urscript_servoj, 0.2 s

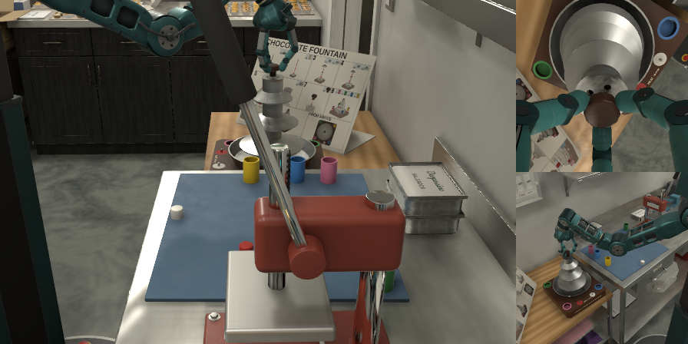R joints -60 52 74 -25 -94 -147, 404 478 1086, -1 0 -100, -95 -31 0, 26, tips 0 -22 153, 19 11 152, -18 10 153. Torso joints 739. Base. Camera 916 -832 1458, -35 83 -43, 92 39 0
servoj([-1.0552, 0.9097, 1.2903, -0.4415, -1.6384, -2.5627])
rq_move(210)
set_thumb([0.000, -0.022, 0.153])
set_index([0.019, 0.011, 0.152])
set_middle([-0.018, 0.010, 0.153])
set_torso([0.739])
set_base([0.000, 0.000, 0.0000])

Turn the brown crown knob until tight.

servoj([-1.0900, 1.0088, 1.0691, -0.6708, -1.7831, -2.1207])
rq_move(237)
set_thumb([0.000, -0.002, 0.143])
set_index([-0.001, -0.001, 0.140])
set_middle([0.002, -0.002, 0.140])
set_base([0.000, 0.000, -0.0002])
